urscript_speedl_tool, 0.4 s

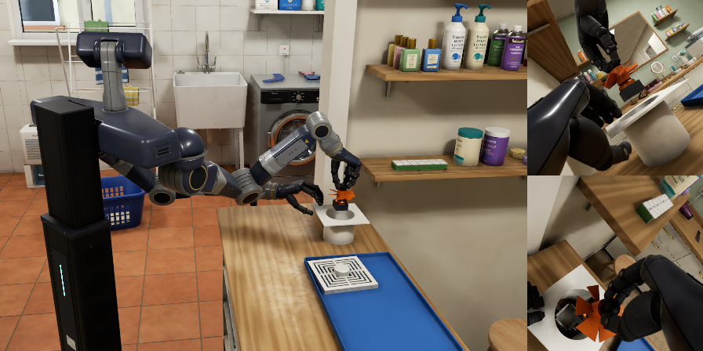R 265 619 1515, 0 100 -2, 89 0 45, 16, tips 15 29 125, 24 59 125, 6 61 126, -10 43 56, -22 41 51. L 185 726 1570, 78 57 -26, -54 82 18, 35, tips 15 -22 124, 21 -72 126, 4 -72 126, -12 -73 122, -27 -75 109. Base. Camera 815, 1 37 93, 100 -2 0

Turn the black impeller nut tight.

speedl(in_tool([0.020, 0.011, 0.027, -0.01, -0.01, -0.13]), a=5) # right
rq_move(250) # right
set_thumb([0.000, 0.000, 0.000]) # right
set_index([0.000, 0.000, 0.000]) # right
set_middle([0.000, 0.000, 0.000]) # right
set_ring([0.000, 0.000, 0.000]) # right
set_little([0.000, 0.000, 0.000]) # right
speedl(in_tool([0.000, 0.001, 0.000, 0.00, 0.00, 0.00]), a=5) # left
rq_move(162) # left
set_thumb([0.000, 0.000, 0.000]) # left
set_index([0.000, 0.000, 0.000]) # left
set_middle([0.000, 0.000, 0.000]) # left
set_ring([0.000, 0.000, 0.000]) # left
set_little([0.000, 0.000, 0.000]) # left
set_base([0.000, 0.000, 0.000])
